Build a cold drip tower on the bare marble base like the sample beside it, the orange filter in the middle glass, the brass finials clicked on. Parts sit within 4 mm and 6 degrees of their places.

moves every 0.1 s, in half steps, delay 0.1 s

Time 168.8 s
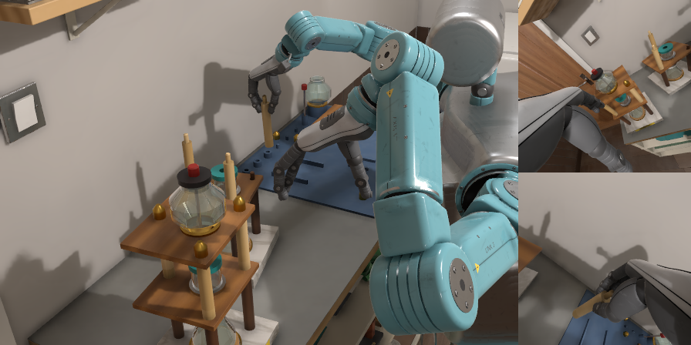C530 R489647586500600500418500558012t515534624i524561625m506561625e555622621 L512616443500600500599500484096t515512623i521394624m504394625e534611381

R478472394500492500500e445440447
R479470396500492500500e449436439 Le498502501
R480472400499492498500e456444438
R480474409500494500500e460454438
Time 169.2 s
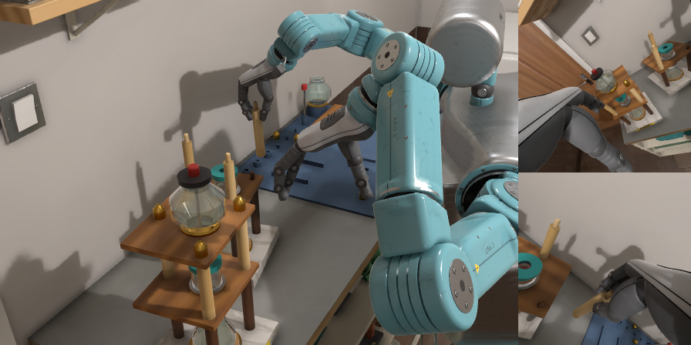C530 R484641564501600501415500553012t515534624i524561625m506561625e543608608 L512616443500600500599500484096t515512623i521394624m504394625e534611381

R486482431498494501500e472466449
R491488454e488472468
R495494480
R499498494
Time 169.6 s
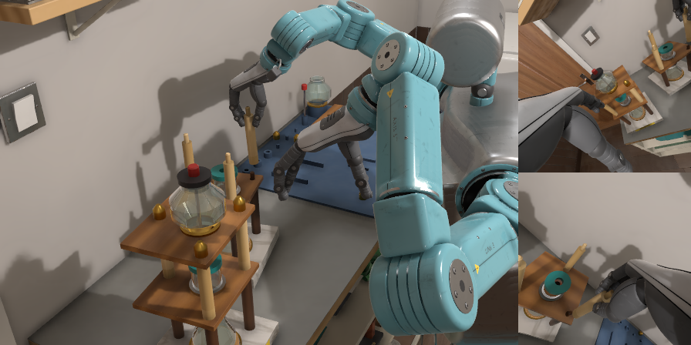C530 R481637551500600500413500550012t515534624i524561625m506561625e539602600 L512616443500600500599500484096t515512623i521394624m504394625e534611381

hold
hold
R502502499500500504500
R503506501500500507500
